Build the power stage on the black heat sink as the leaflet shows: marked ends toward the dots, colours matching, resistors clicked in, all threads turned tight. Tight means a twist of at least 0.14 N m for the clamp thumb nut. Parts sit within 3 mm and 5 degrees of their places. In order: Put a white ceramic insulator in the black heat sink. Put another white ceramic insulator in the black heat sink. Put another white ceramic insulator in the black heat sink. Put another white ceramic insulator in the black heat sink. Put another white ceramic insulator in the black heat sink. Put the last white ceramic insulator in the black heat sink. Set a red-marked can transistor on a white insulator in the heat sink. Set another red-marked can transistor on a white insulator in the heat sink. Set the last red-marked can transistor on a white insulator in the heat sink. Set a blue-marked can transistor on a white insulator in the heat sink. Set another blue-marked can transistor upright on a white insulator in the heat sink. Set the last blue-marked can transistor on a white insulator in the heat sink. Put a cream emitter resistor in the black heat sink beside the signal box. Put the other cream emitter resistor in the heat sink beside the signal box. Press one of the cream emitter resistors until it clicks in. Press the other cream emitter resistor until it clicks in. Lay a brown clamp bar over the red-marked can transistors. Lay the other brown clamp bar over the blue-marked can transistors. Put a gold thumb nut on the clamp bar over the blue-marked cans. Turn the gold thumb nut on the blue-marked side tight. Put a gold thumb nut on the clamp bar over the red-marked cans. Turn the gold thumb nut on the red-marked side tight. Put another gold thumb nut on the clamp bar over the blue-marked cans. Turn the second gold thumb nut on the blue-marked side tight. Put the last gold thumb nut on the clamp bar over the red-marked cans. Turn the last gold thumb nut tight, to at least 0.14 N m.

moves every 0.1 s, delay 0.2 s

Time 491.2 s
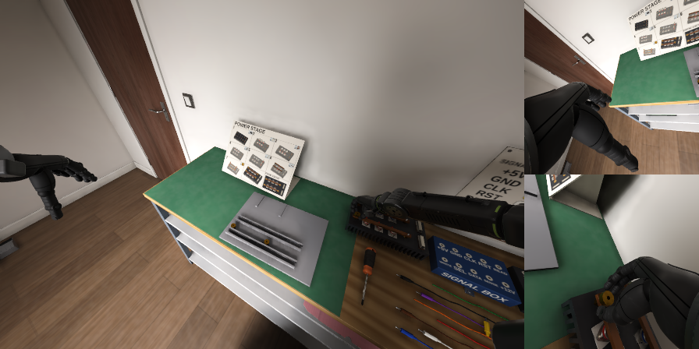C541 R597643359501600500484500599025t513520604i520558606m505558605r492534554l482533548e618555278 L406563311500600500513499401081t513510603i518411604m503410605r489410602l476412586e370543227

Ri500498499l500500502
Rt500505500i500493499m500495500
Ri500494500
Rm500495500
Ri500498500m500495500
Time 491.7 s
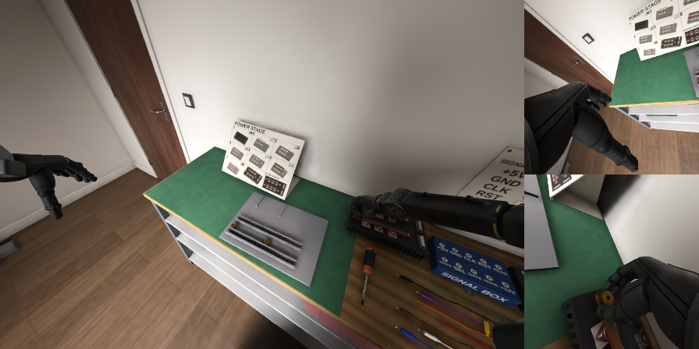C541 R597643359501600500484500599018t513523604i520553605m505554605r492534556l482533550e618556278 L406563311500600500513500401081t513510603i518411604m503410605r489410602l476412586e370543227

Rt500499500i500501500m500495500
Rt500501500i500498500m500499500
Rt501507499i499496499m500498499r500500499l500500499
Rt501511497i499494498m500497498r500500497l500500498
R499500498500510500500t501509497l501500498
R499500498500526500500t501509497m500496498l501500498
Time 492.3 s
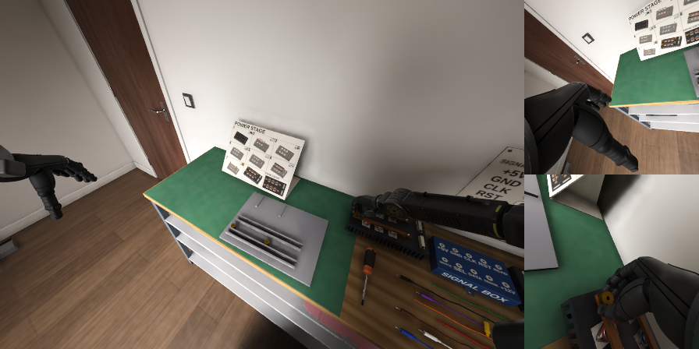C541 R597643359501600500484500599015t513525605i520552605m506552605r492534555l482533549e618555278 L406563311500600500513500401081t513510603i518411604m503410605r489410602l476412586e370543227

R500499499500542500500r500500498l501500498
R500498500501554499500t503509498i499494499m499494498r500500498
R500498500501561499500t503510497i499493498m499493497r500500498l500500498
R500498501502564499500t503512497i499492498m499493497r500500498l500500498
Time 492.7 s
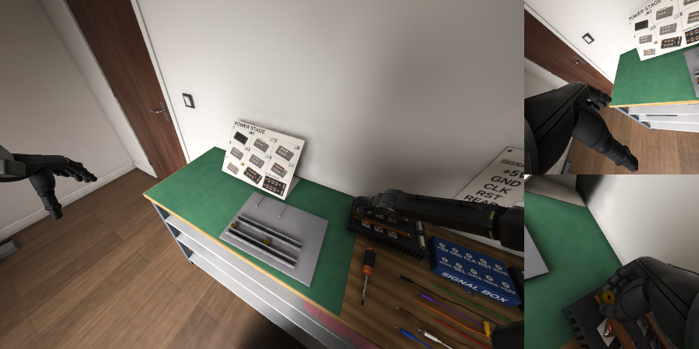C541 R596643358500600498523501597014t512526604i520552605m506552605r492534552l482533547e618558278 L406563311500600500513500401081t513510603i518411604m503410605r489410602l476412586e370543227

R500499500501565499500r500500498e473508536
R500499500501565499500r500500498l500501498e468506539
R499499500500565499500e460500545
R499499500500565499500e454495547
